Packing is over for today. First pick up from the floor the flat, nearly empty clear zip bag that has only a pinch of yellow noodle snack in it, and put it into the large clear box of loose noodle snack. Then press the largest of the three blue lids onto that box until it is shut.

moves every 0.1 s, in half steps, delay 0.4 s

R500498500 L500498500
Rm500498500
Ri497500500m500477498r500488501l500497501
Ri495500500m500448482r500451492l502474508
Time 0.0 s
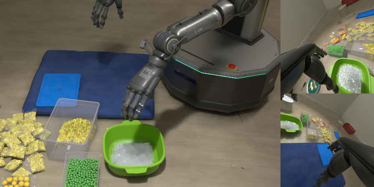C538 R479694633500600500433500426114t518487647i525624648m505625649r485625645l467623622e550636717 L511708499500600500567500574114t518513647i525376648m505376649r485375645l467377622e599628559

Ri494500499m502437454r502431465l507437495
Rm503456450r503443437l509430461
Ri498502499m502483466r503475446l506457446
Rm501496487l501489459
Rm500499493l500500485
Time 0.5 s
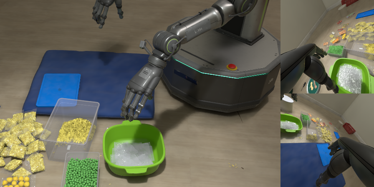C538 R478694633500600500433500426097t518487647i521623648m504582638r485588641l468604629e550636717 L511708499500600500567500574114t518513647i525376648m505376649r485375645l467377622e599628559

Ri499500500m500500495l500501494
R502500490497502499500t500503501i500496500 L508490489500498500500
R502502477494506496500t500507501i500493500 L518478470501496502500
R499506455490510494500t500510501i500491500 L532462441501490502500
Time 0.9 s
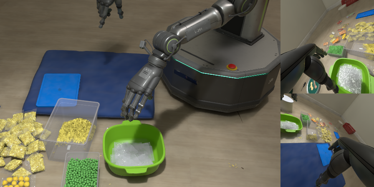C538 R478694633500600500433500426081t518487647i518621649m507552593r488547580l474545575e550636717 L511708499500600500567500574114t518513647i525376648m505376649r485375645l467377622e599628559

R498510436486514491500t500511500i500491500l501500499 L546448415502486504500
R496512423483516489500t500510500i500490500 L554436400502484504500
R498514418482518487500t500510500i500490500 L560428395502484504500
R497514416480518488500t500510500i500490500 L561420396502486504500
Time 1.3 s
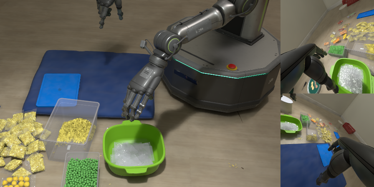C538 R479694631501600498431500427073t518493648i518614649m507552589r488547579l474546572e550637716 L512706497500600500566500575114t518513647i525376648m505376649r485375645l467377622e600629559

R499516415480520488500t500511500i500489500 L560414399502486504500
R499516415480520488500t500510500i500489500 L561408405502488504500
R501516414480520488500t500510500i500489500 L562404410503490505500
R501516414480518488500t500510500i500490500 L565400417503492505500
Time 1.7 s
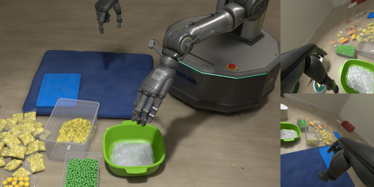C538 R478697619508599489425499434053t518506648i518601649m507552589r488547579l475546571e550640707 L520696481498600501560500580114t518513647i525376648m505375649r485375645l467377622e606630552

R503518415480518488500t500510500i500489500 L566394423503494505500
R504520417480518488500t500510500i500495500 L566390432502496504500
R507520418479518490500t500506500 L565386439502498504500
R509522417479516490500t500503499i500494499m500500498r500501498l500500499 L566382448502500504500
